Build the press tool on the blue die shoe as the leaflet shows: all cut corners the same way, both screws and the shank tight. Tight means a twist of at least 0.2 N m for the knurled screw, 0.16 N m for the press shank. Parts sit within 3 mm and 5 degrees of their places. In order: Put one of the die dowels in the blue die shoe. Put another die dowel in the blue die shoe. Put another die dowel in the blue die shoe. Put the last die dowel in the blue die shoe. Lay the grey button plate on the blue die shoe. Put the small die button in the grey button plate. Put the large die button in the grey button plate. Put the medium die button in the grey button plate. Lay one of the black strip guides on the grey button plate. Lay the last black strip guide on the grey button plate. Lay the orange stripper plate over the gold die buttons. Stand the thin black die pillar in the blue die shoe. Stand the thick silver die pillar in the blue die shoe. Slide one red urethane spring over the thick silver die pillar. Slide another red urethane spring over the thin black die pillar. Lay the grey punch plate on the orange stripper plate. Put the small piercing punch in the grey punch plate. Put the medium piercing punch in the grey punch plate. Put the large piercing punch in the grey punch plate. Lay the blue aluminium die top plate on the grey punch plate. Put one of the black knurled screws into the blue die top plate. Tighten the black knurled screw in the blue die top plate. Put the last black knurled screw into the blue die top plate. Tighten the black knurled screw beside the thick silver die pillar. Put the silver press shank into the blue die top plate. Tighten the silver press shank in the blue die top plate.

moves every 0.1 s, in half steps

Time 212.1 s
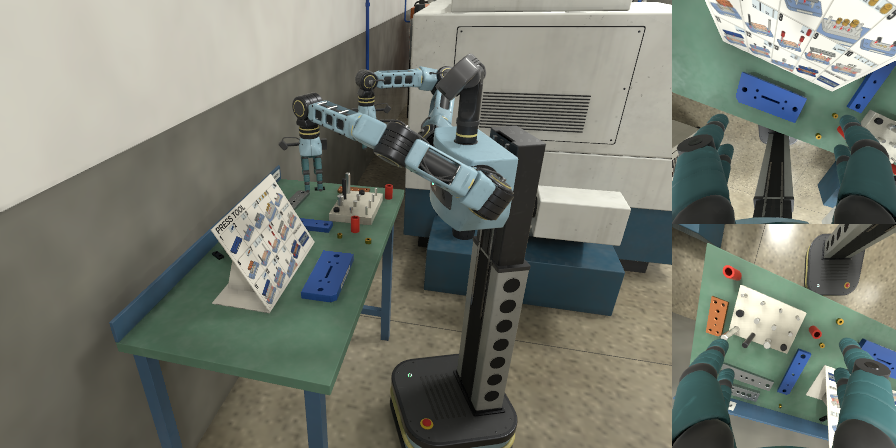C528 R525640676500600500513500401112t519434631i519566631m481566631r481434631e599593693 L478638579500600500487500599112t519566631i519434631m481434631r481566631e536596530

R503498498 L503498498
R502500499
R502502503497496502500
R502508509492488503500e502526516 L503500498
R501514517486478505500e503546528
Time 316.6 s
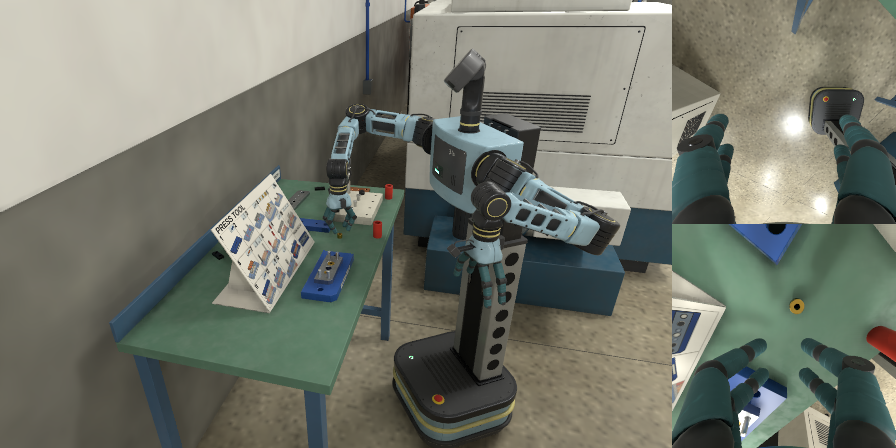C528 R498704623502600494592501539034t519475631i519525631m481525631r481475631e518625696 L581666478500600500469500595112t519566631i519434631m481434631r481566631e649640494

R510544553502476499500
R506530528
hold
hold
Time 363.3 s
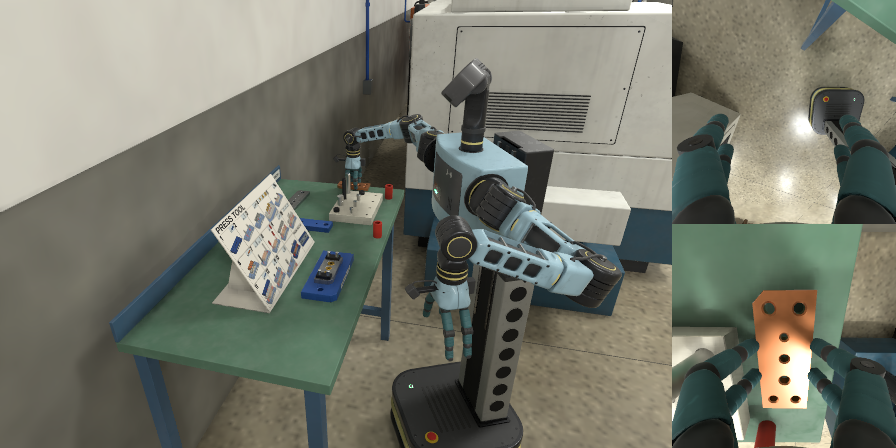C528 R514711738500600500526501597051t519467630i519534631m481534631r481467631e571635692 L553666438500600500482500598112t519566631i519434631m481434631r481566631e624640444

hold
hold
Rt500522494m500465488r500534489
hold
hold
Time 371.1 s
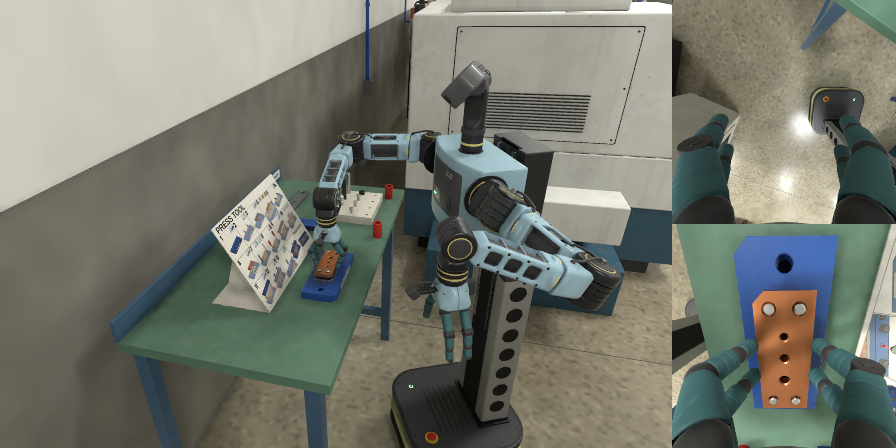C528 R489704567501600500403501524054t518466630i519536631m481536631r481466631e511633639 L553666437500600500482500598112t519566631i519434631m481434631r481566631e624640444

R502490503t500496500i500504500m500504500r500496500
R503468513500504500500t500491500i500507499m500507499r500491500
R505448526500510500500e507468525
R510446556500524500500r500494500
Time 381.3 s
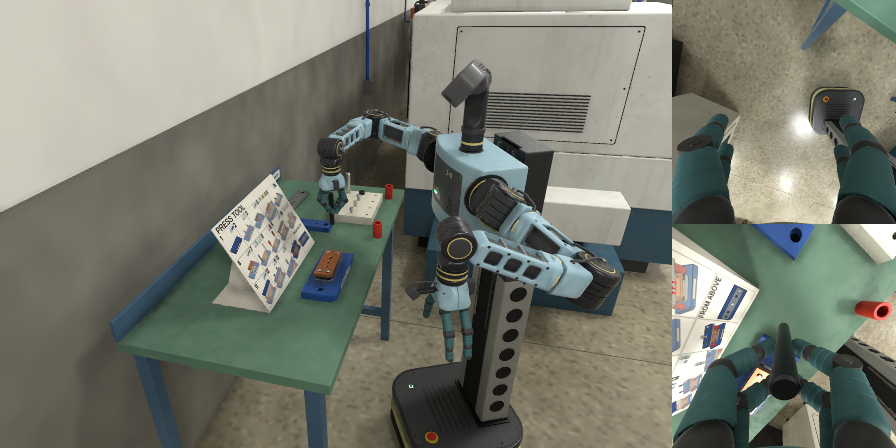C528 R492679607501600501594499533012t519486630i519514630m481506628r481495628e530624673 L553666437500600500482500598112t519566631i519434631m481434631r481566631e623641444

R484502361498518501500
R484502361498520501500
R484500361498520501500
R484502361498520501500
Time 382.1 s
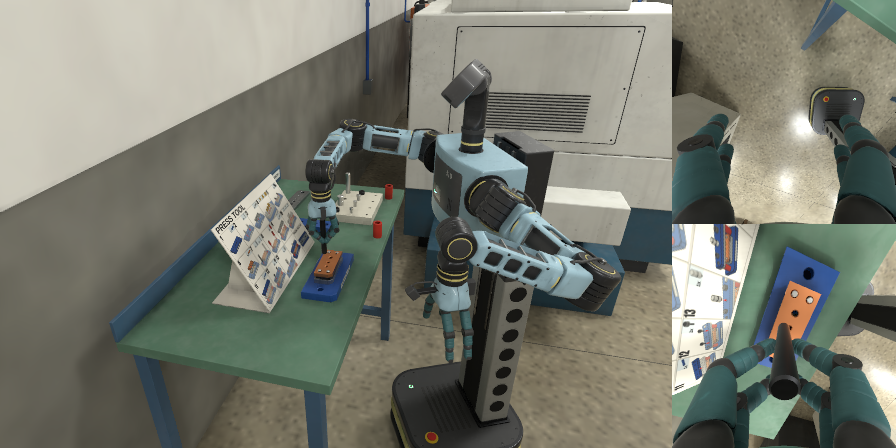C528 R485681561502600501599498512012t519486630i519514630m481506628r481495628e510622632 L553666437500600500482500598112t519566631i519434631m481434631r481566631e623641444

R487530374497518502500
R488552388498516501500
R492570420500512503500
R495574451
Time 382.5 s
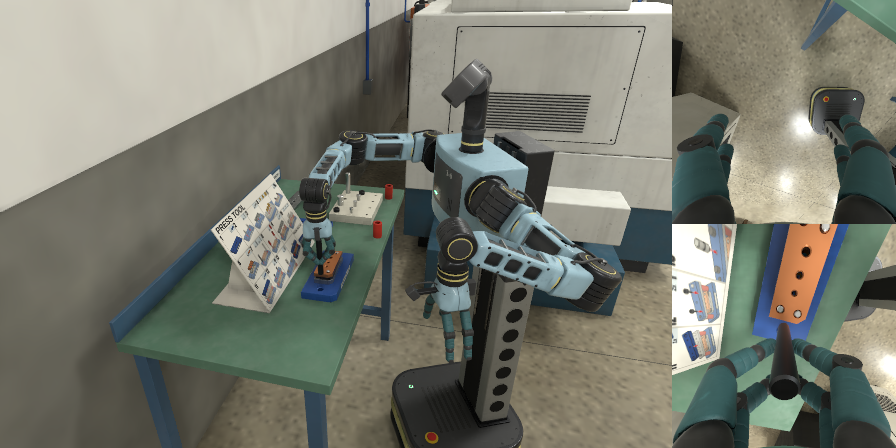C528 R483688541502600501600498503012t519486630i519514630m481506628r481495628e510626612 L553666437500600500482500598112t519566631i519434631m481434631r481566631e623641444

R499554478
hold
hold
hold
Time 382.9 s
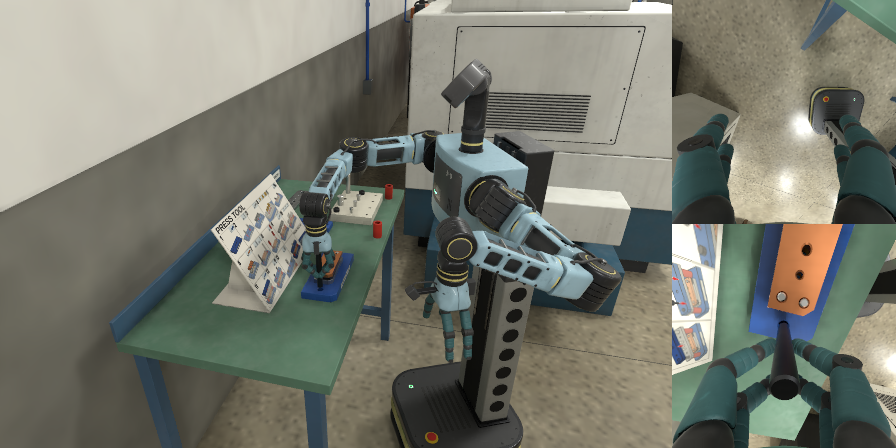C528 R482695538501600501600499501012t519486630i519514630m481506628r481495628e511630608 L553666437500600500482500598112t519566631i519434631m481434631r481566631e623641444

hold
hold
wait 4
R502504503
R502510503
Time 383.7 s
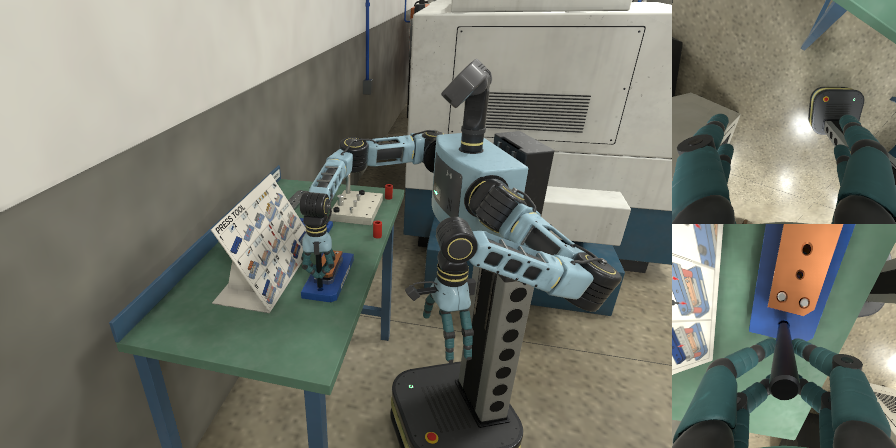C528 R482695538501600501600499501012t519486630i519514630m481506628r481495628e511630608 L553666437500600500482500598112t519566631i519434631m481434631r481566631e623641444

R502514503
R502514503
R502514503
R502512503
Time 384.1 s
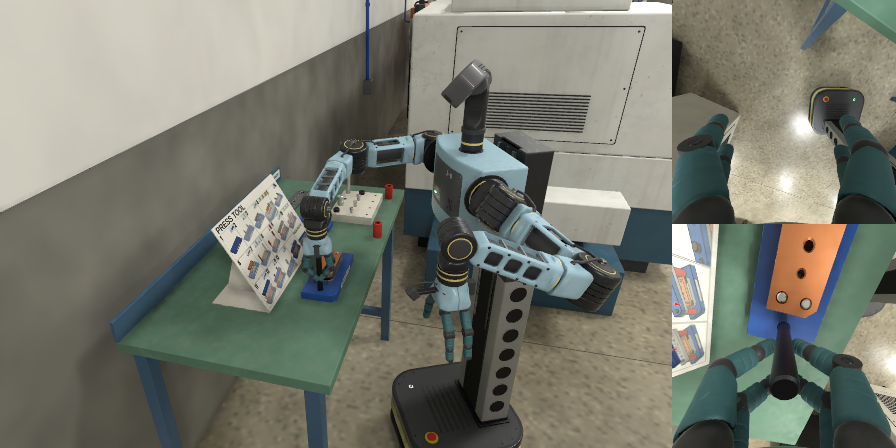C528 R482698538501600501600499501012t519486630i519514630m481506628r481495628e511631608 L553666437500600500482500598112t519566631i519434631m481434631r481566631e623641444

hold
R502502503
hold
hold
hold
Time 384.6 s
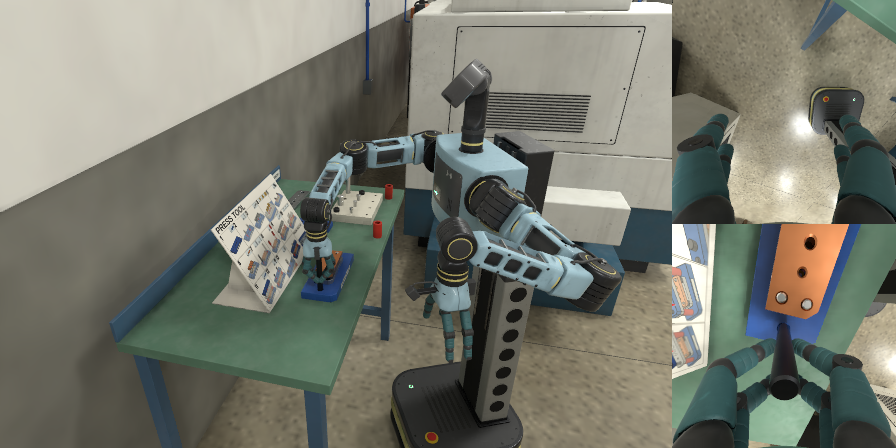C528 R482699538501600501600499501012t519486630i519514630m481506628r481495628e511632608 L553666437500600500482500598112t519566631i519434631m481434631r481566631e623641444

R502506503
R502516503
R502524503
R502524503
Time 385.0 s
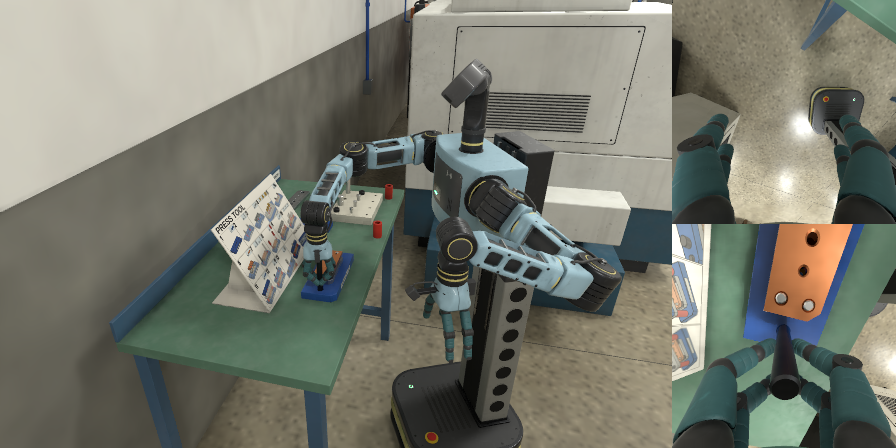C528 R483702538501600501600499501012t519486630i519514630m481506628r481495628e511633608 L553666437500600500482500598112t519566631i519434631m481434631r481566631e623641444

R501516502
hold
R504504502
hold
hold
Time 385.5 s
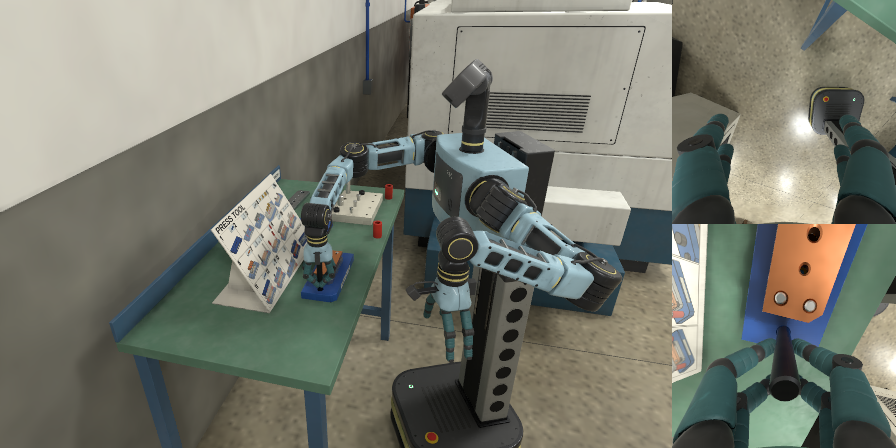C528 R483703538501600501600499501011t519486630i519514630m481506628r481495628e511634607 L553666437500600500482500598112t519566631i519434631m481434631r481566631e623641444

hold
Rt500507497i500488495m500493496r500507496
R501502502t500499500i500500501m500501500r500501500
Rt500498500i500502500m500502500r500498500
R501494502t500496500i500504500m500504500r500496500
R502464503t500490500i500510499m500512501r500487501
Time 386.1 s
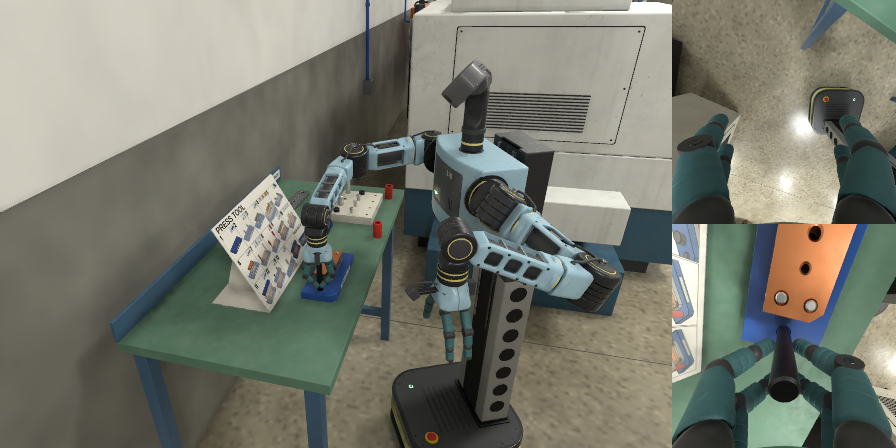C528 R482703538501600501600499501018t519482630i519517631m481509628r481492628e511634607 L553666437500600500482500598112t519566631i519434631m481434631r481566631e623641444

R504428505t500490501i500510500m500514502r500485502
R505396514497498500500t500494500i500507500m500513502r500487502
R507386530499492498500t500499501m500508502r500492502
R513410566499482498500m500505501r500495501
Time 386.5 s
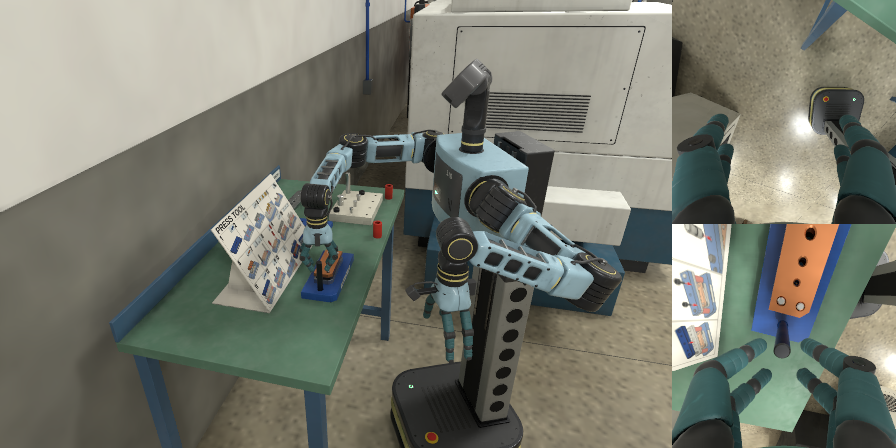C528 R483687541501600500600499504034t519475631i519525631m481523630r481478630e510627611 L553666437500600500482500598112t519566631i519434631m481434631r481566631e623641444

R515444602502472499500m500503501r500497501
R520474628502464499500
R521486640502460499500
R524492643500460497500
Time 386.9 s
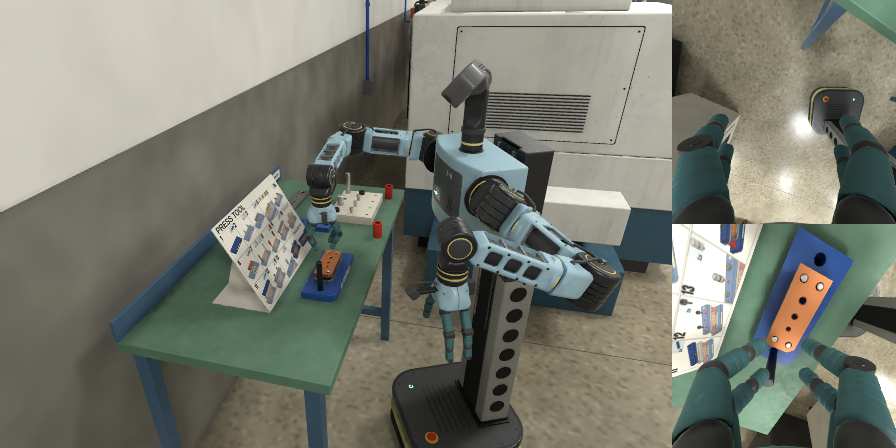C528 R486682561500600500597500523034t519475631i519525631m481525631r481476631e510623631 L553666437500600500482500598112t519566631i519434631m481434631r481566631e623641444

R525494642500460497500
R525496642502460499500e540498628
R525496642502460499500e551496622
R524496643502460499500e561502620
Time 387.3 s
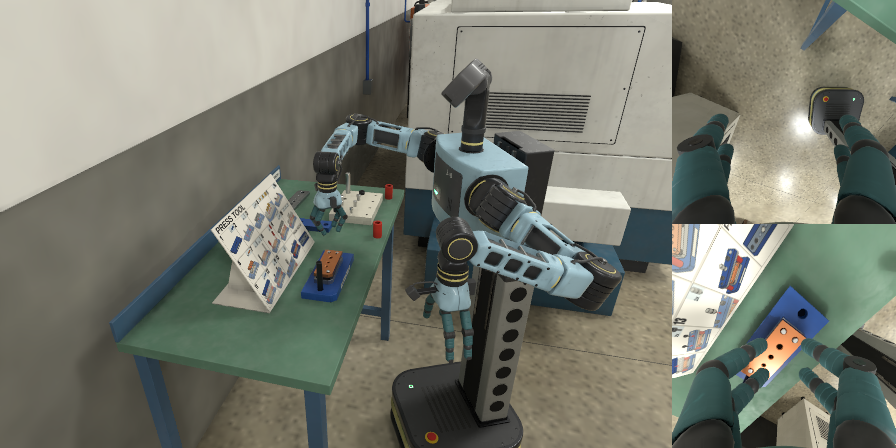C528 R490681584500600499589500545034t519475631i519525631m481525631r481475631e516622653 L553666437500600500482500598112t519566631i519434631m481434631r481566631e624640444

R524496643502460499500
R522494641502460499500
R524494640503460498500
R524496640503460498500
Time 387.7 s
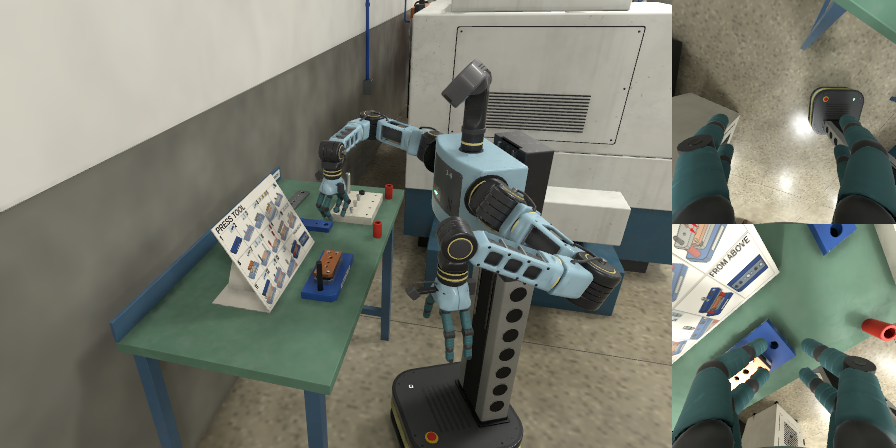C528 R493680604500600499579501562034t519475631i519525631m481525631r481475631e529624672 L553666437500600500482500598112t519566631i519434631m481434631r481566631e623641444

R525496642503460498500
R525496642502460499500
R525496642502460499500
R524496640502460499500
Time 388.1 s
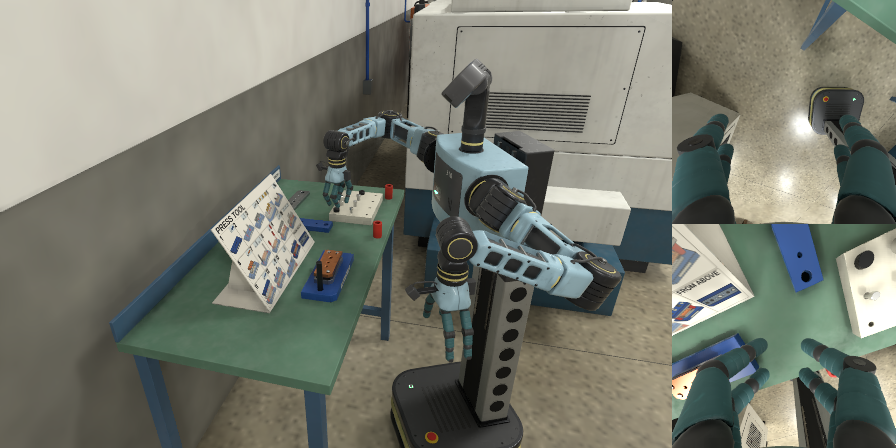C528 R497679630500600499560501580034t519475631i519525631m481525631r481475631e547628685 L553666437500600500482500598112t519566631i519434631m481434631r481566631e623641444

R522496641502460499500
R524496640502460499500
R525496642502460499500
R525496642502460499500e588522513
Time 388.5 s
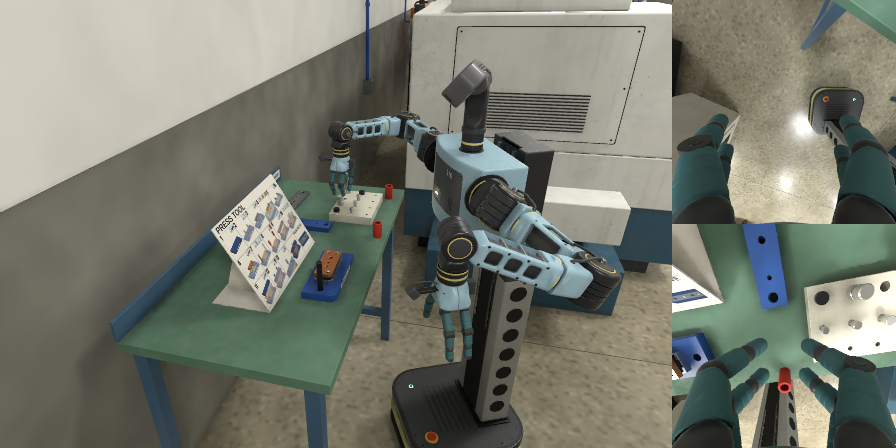C528 R501679653500600499540501592034t519475631i519525631m481525631r481475631e565632691 L553666437500600500482500598112t519566631i519434631m481434631r481566631e623640444

R525496642502460499500e580522509
R524496640502460499500e569522505
R524496640502460499500
R524496640503460500500
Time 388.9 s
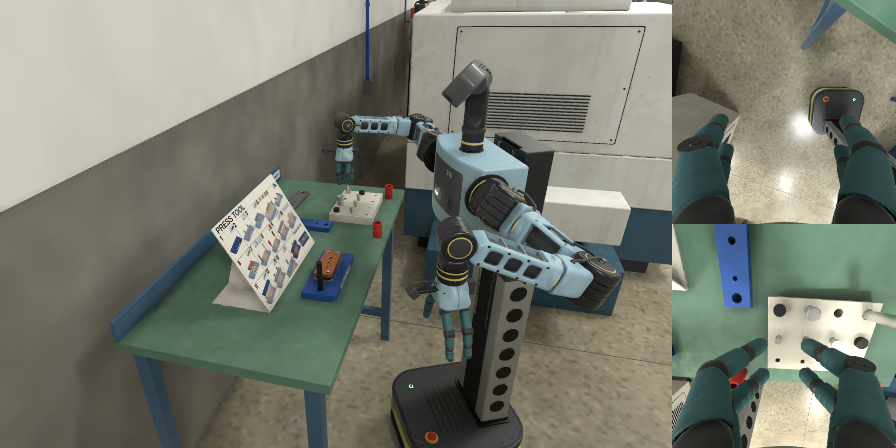C528 R505678676500600499518501598034t519475631i519525631m481525631r481475631e577635692 L553666437500600500482500598112t519566631i519434631m481434631r481566631e623640444

R525494642503460500500
R525494642503460500500
R525496642503460500500e519506498
R524498640503460500500e507504500
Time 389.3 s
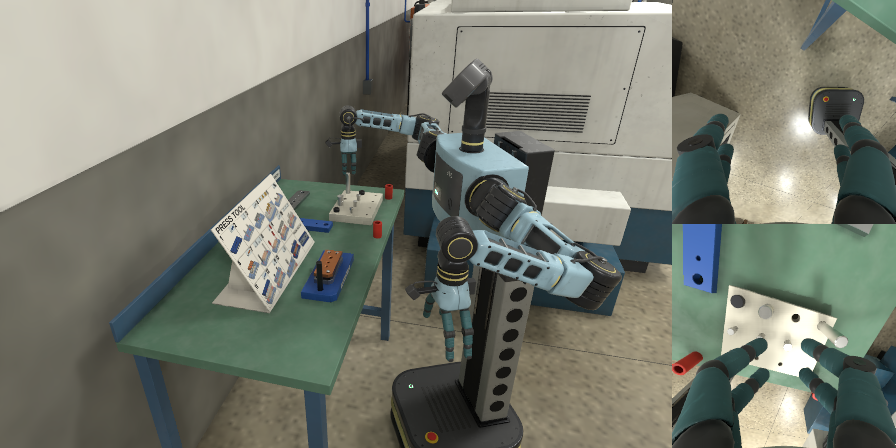C528 R508677699500600499495501600034t519475631i519525631m481525631r481475631e583636692 L553666437500600500482500598112t519566631i519434631m481434631r481566631e623640444

R525508635502462499500e500500500
R521534613502468499500e497502500
R516562583503476500500
R510584550503486500500
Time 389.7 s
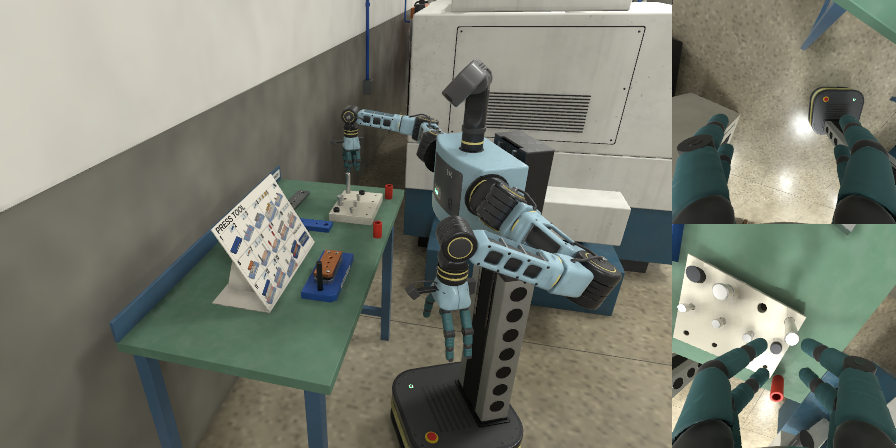C528 R511683717500600499478501597034t519475631i519525631m481525631r481475631e583636692 L553666438500600500482500598112t519566631i519434631m481434631r481566631e623640444

R507594525
R504594509
R504588502
R503568500
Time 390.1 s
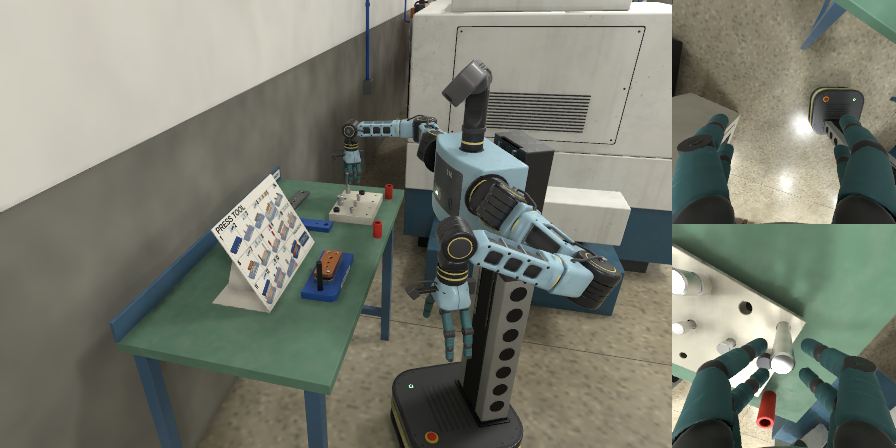C528 R512699719501600499476501597034t519475631i519525631m481525631r481475631e583636692 L553666437500600500482500598112t519566631i519434631m481434631r481566631e623640444

R503546500
R503524500
hold
hold
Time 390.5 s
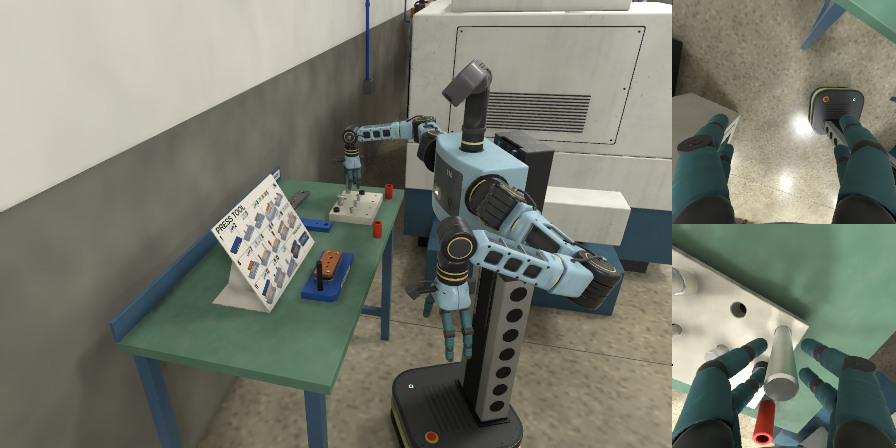C528 R512703719500600500476500597034t519475631i519525631m481525631r481475631e582636692 L553666438500600500482500598112t519566631i519434631m481434631r481566631e623640444

hold
hold
hold
R500498497
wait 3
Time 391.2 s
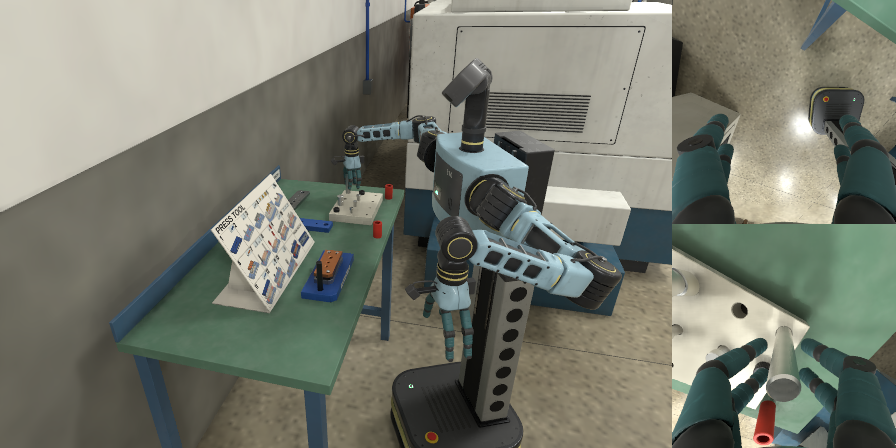C528 R512703719500600500476500597034t519475631i519525631m481525631r481475631e582636692 L553666437500600500482500598112t519566631i519434631m481434631r481566631e623640444

Rt500507500i500495501m500494500r500506500
Rt500513500i500489501m500488500r500512500
Ri500489500m500488500r500512500
Ri500494500m500495500r500505500
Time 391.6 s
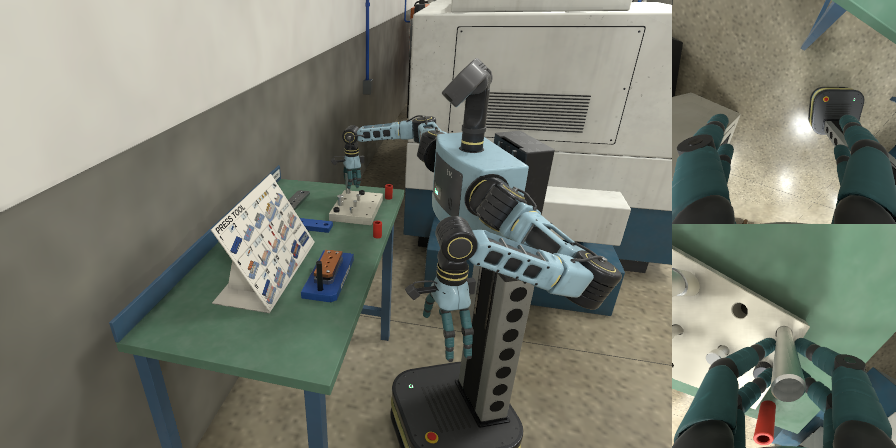C528 R512703719500600500476500597017t519485632i519518632m481516631r481484631e582636692 L553666437500600500482500598112t519566631i519434631m481434631r481566631e623640444

Rt500502499
Rt499508497i500488496m500492497r500508497
Rt499513494i500480492m500484493r500516493
Rt500516493i500476489m500480490r500520490
R502498499m500486493r500514493
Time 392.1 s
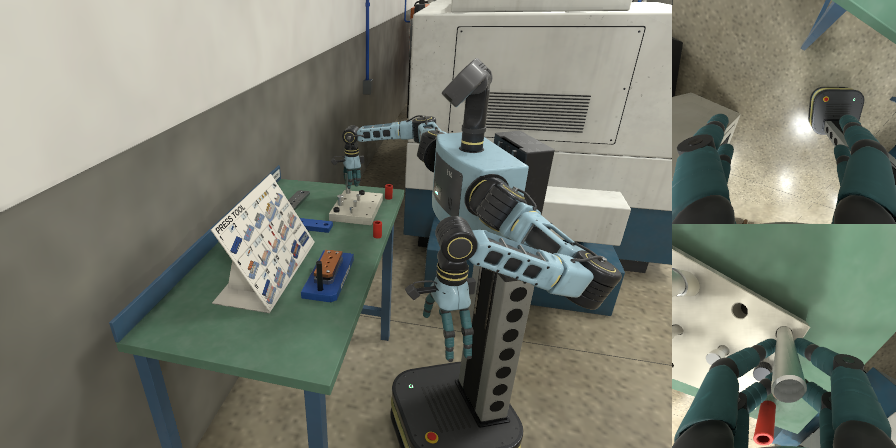C528 R512703719500600500476500597014t518487631i519517632m481506628r481494628e582636692 L553666437500600500482500598112t519566631i519434631m481434631r481566631e623640444

R502484499e504506499
R500468500501498502500e503504500
R500446500m500489495r500511495e507504500
R502432499e503502500
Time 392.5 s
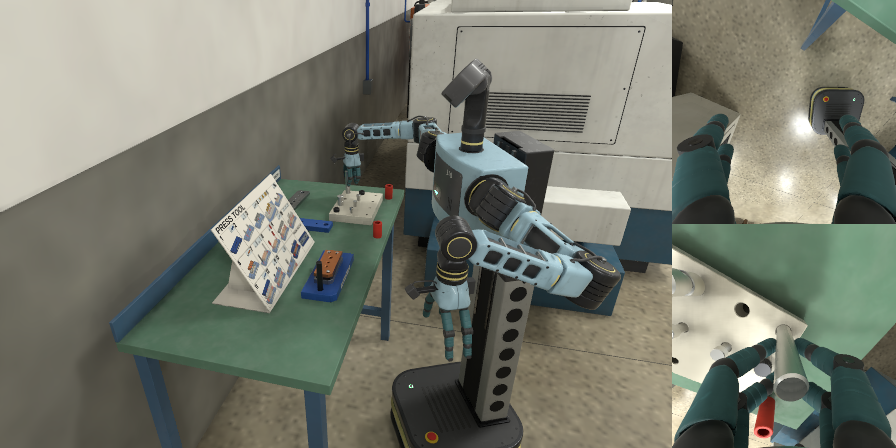C528 R512699719500600500475500597014t519487631i519517631m481506628r481494628e583637692 L553666438500600500482500598112t519566631i519434631m481434631r481566631e623640444

R503444498500500500500e504502499
R503466498i500478490m500490495r500510495e500500500
R502486499t500514494i500479491e500496500
Rr500509495e500496500
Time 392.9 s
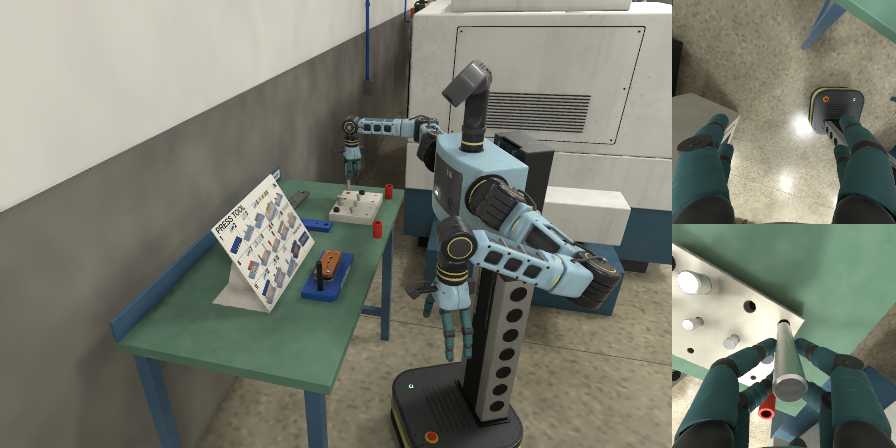C528 R512692719500600500475500597014t519487631i519517631m481506628r481494628e584637692 L553666438500600500482500598112t519566631i519434631m481434631r481566631e623640444

Rm500491495
hold
hold
R501476474500496500500
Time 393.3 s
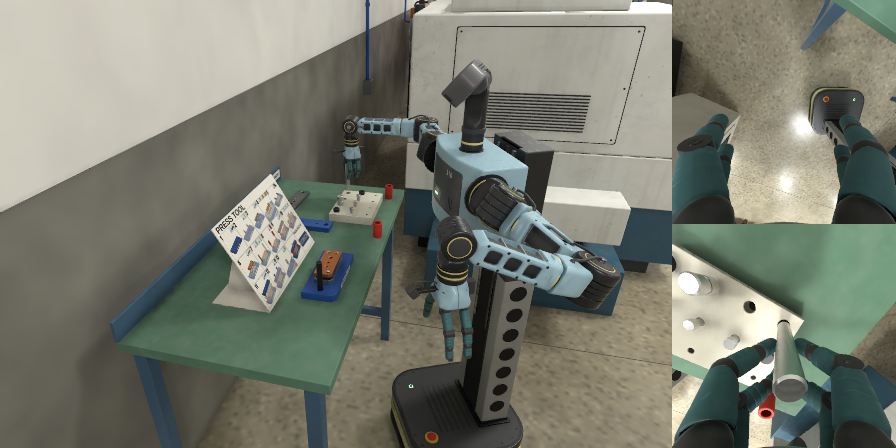C528 R512692719500600500475500597014t519487631i519517632m481506628r481494628e583637692 L553666438500600500482500598112t519566631i519434631m481434631r481566631e623640444

R497458447500490500500
R493442415501484502500
R490442392501480502500e509506498
R489448377501478502500
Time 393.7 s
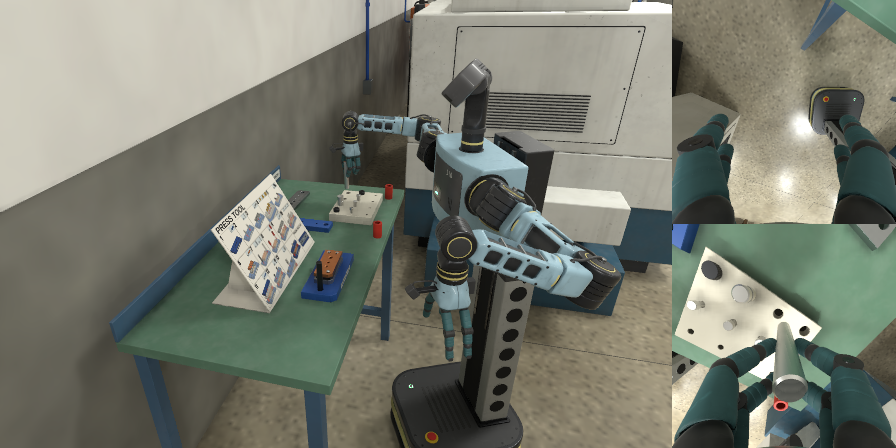C528 R510684705499600501467499594014t519487631i519517632m481506628r481494628e585636692 L553666438500600500482500598112t519566631i519434631m481434631r481566631e623640444

R488458368500476500500
R488474366498474501500
R487490361498474501500
R489502360498474501500e466496501
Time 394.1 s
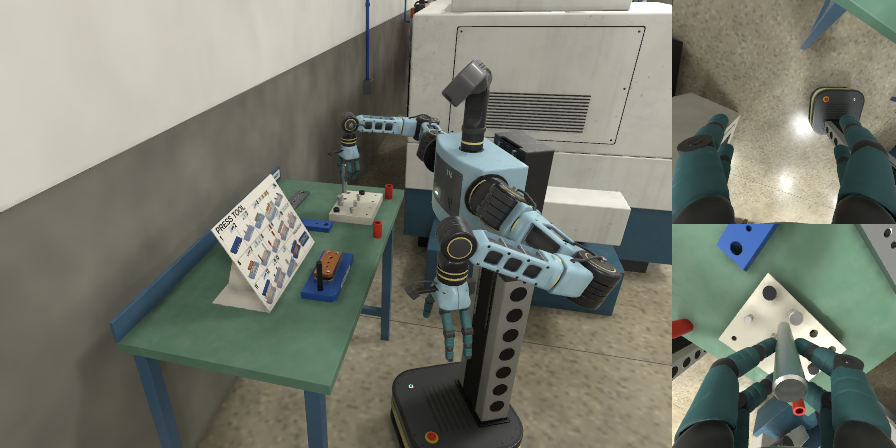C528 R507680683499600502453498588014t519487631i519517632m481506628r481494628e584636692 L553666438500600500482500598112t519566631i519434631m481434631r481566631e623640444

R489506360497474500500e456498501
R487510361497474500500
R487510361498474501500
R487512361498474501500
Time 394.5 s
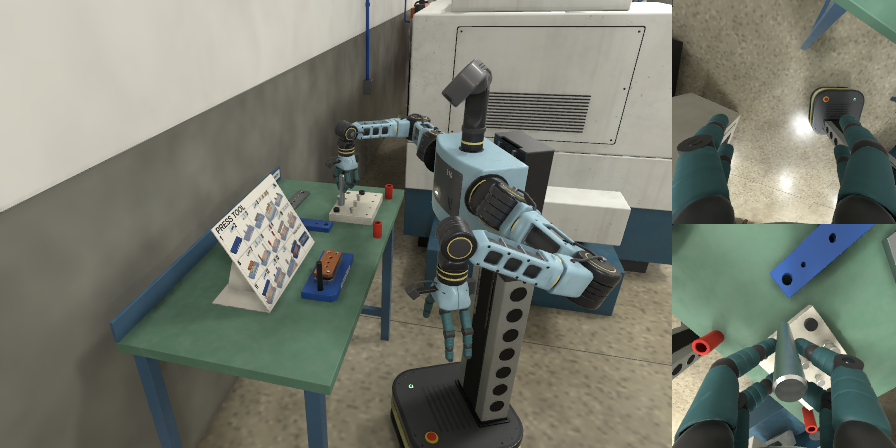C528 R505682660499600502441497581014t519487631i519517632m481506628r481494628e575635692 L553666437500600500482500598112t519566631i519434631m481434631r481566631e623640444

R490512362498474501500
R490512362498474501500
R490512362498474501500
R489514360498474501500
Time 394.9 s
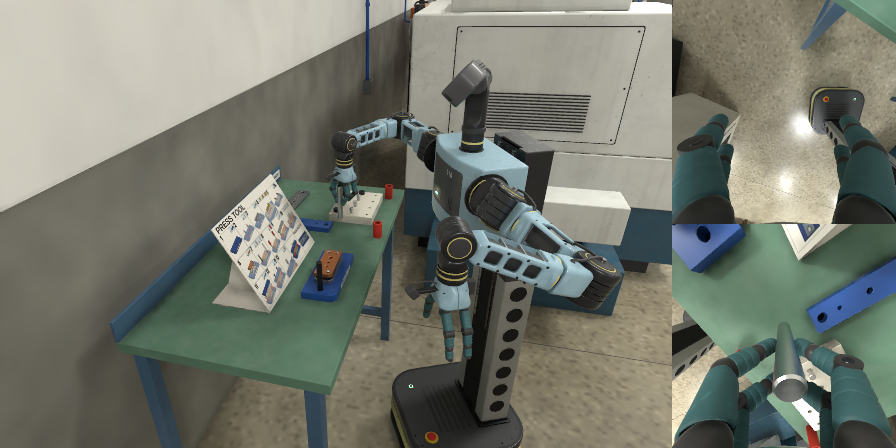C528 R502685637498600503430497571014t519487631i519517632m481506628r481494628e560631690 L553666437500600500482500598112t519566631i519434631m481434631r481566631e623640444

R489514360498474501500
R489512360498474501500
R488512363498474501500e387482431
R488516363498474501500e389482416
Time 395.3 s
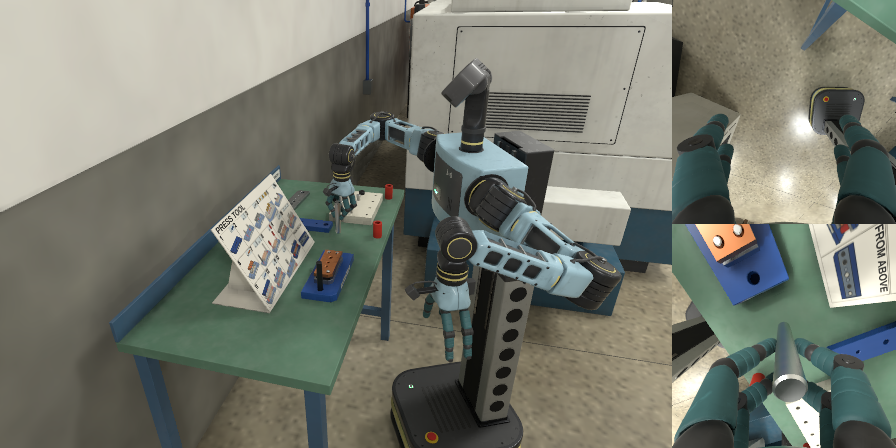C528 R500687614498600503420497560014t519487631i519517632m481506628r481494628e540628681 L553666437500600500482500598112t519566631i519434631m481434631r481566631e623640444

R491520369498474501500e398484409
R492532390498480501500
R495542418498484501500
R498536454
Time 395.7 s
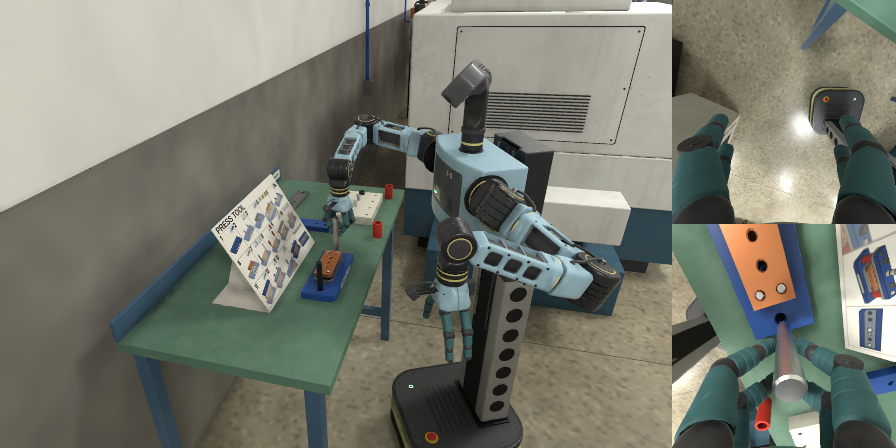C528 R498693596498600503414496550014t519487631i519517632m481506628r481494628e525627668 L553666437500600500482500598112t519566631i519434631m481434631r481566631e623641444

hold
hold
hold
hold
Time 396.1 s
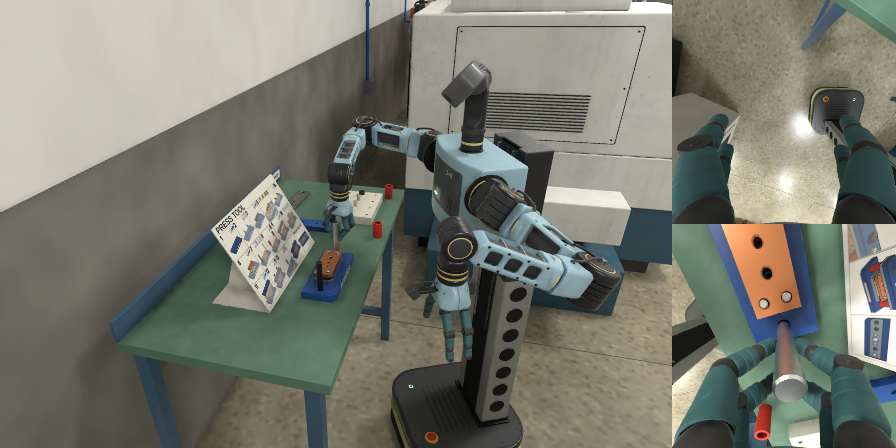C528 R498695595497600502413497549014t519487631i519517632m481506628r481494628e523628665 L553666437500600500482500598112t519566631i519434631m481434631r481566631e623641444

R503498500498500501500
hold
Rt500513495i500478490m500490495r500510495
R501500502
R501506502
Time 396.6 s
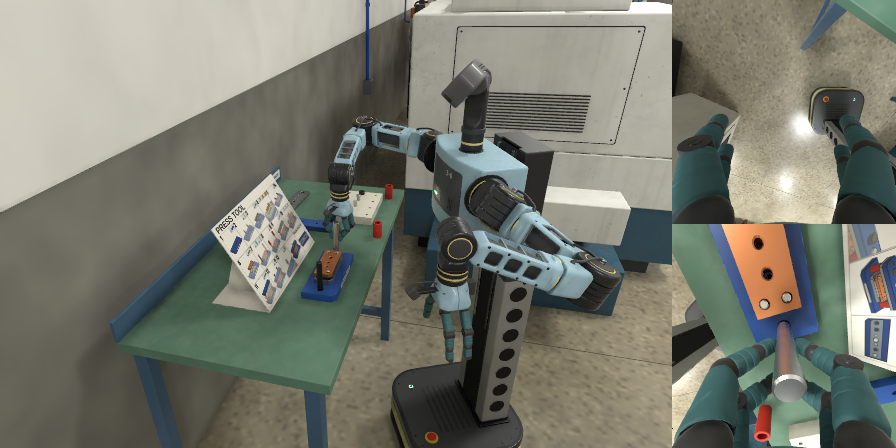C528 R498695595497600502413496549014t519487631i519517631m481506628r481494628e523628666 L553666437500600500482500598112t519566631i519434631m481434631r481566631e623641444

R501512502
R501514502
R501514502
R501512502
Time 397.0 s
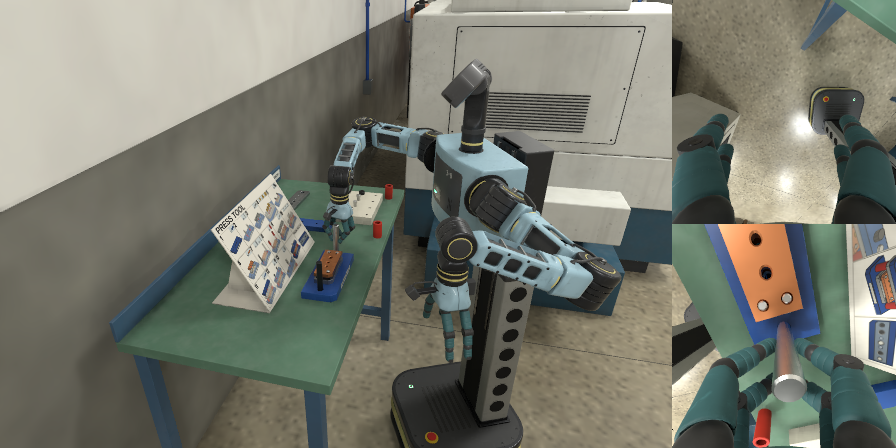C528 R498698595497600502413497549014t519487631i519517631m481506628r481494628e523629665 L553666437500600500482500598112t519566631i519434631m481434631r481566631e623641444

R502510503
hold
hold
hold
Ri500479491m500491496r500509496
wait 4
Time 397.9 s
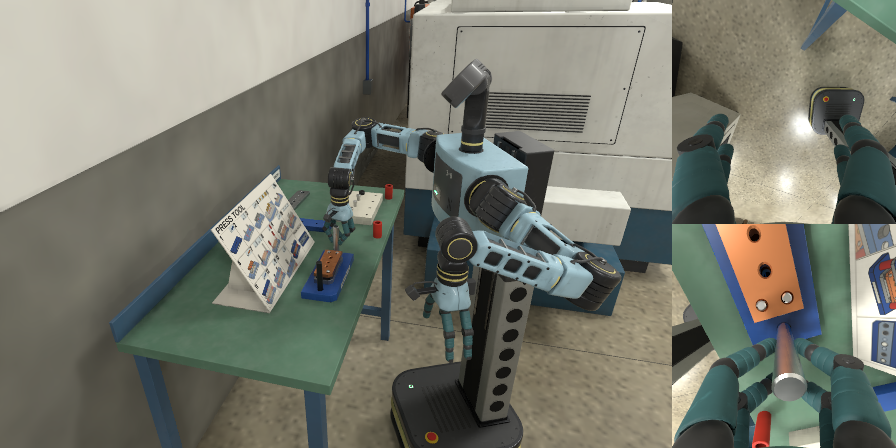C528 R498699595497600502413497549014t519487631i519517631m481506628r481494628e523629665 L553666437500600500482500598112t519566631i519434631m481434631r481566631e623641444

Rt499512495m500492496r500508496
hold
Ri500480491
hold
